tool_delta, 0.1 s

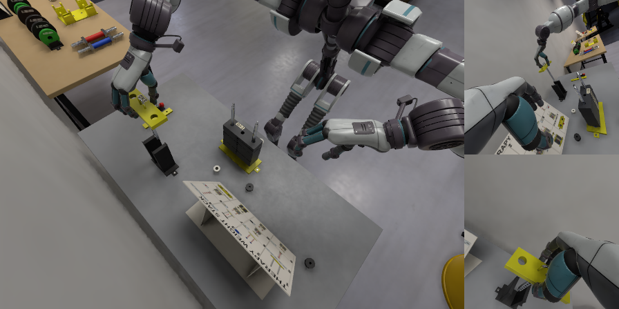R -259 501 457, -2 100 -1, -70 -2 -71, 50, tips 21 23 153, 30 93 155, 5 93 155. L 243 496 300, -30 95 4, 95 30 -11, 66, tips 22 -15 153, 30 -101 154, 5 -102 155. Base. Camera 881, 3 87 50, 100 -3 0

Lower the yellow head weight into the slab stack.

R534455489500500500485t503536490i500475494m500486496 L501501499500500500500t500501500i500500500m500501500 B500500500
